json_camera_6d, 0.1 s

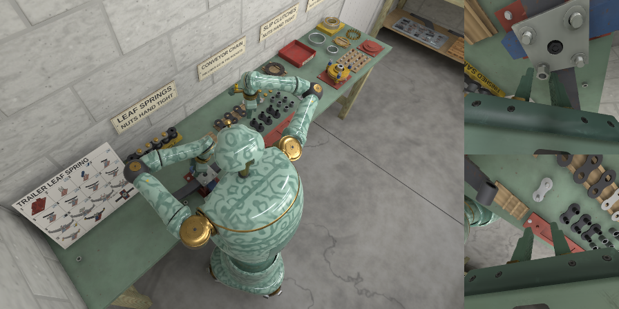R 79 -200 1330, -1 53 85, -10 -85 52, 31. L -172 81 1289, -32 55 77, 19 84 -52, 28. Base. Camera 1268, 0 -53 -85
{"right": {"position": [0.079, -0.200, 1.330], "rotation": [-0.995, 0.084, -0.061, -0.103, -0.845, 0.524], "gripper": 0.031}, "left": {"position": [-0.172, 0.081, 1.289], "rotation": [0.928, 0.017, 0.371, 0.191, 0.835, -0.515], "gripper": 0.028}, "base": [0.000, 0.000, 0.000]}

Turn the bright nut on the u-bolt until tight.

{"right": {"position": [0.079, -0.200, 1.330], "rotation": [-0.995, 0.084, -0.061, -0.103, -0.845, 0.524], "gripper": 0.031}, "left": {"position": [-0.172, 0.083, 1.290], "rotation": [0.973, -0.092, 0.211, 0.191, 0.834, -0.517], "gripper": 0.028}, "base": [0.000, 0.000, 0.000]}
